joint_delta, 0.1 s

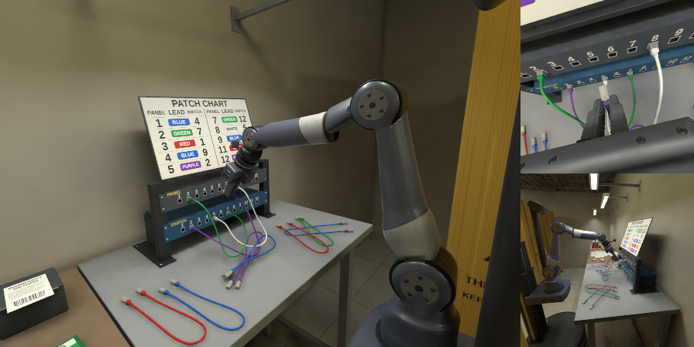R joints -4 22 76 -1 47 1, 625 41 1048, 57 3 -82, 6 -100 0, 10. Torso joints 404. Base. Camera -25 585 1298, 66 -71 -22, -74 -68 -3

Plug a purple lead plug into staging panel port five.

R495532475505478493490 B500500500
